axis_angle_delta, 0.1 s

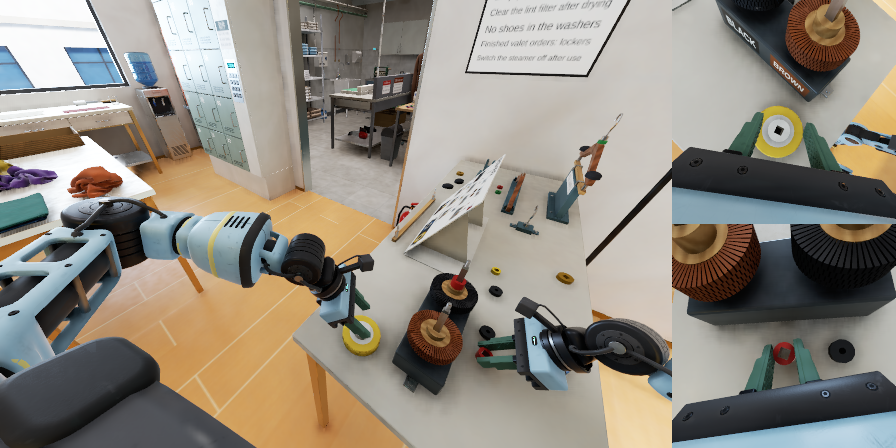R 522 -169 817, 6 57 -82, 100 -10 1, 26. L 467 88 864, 17 -54 -82, -95 -30 0, 55. Base. Camera 195 35 1323, 73 32 -60, 40 -92 0

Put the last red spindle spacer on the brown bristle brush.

right position: -0.3 0.3 4.8; rotation: -0.02 0.04 1.00 1.5; gripper: 1.5
left position: 0.0 0.0 0.0
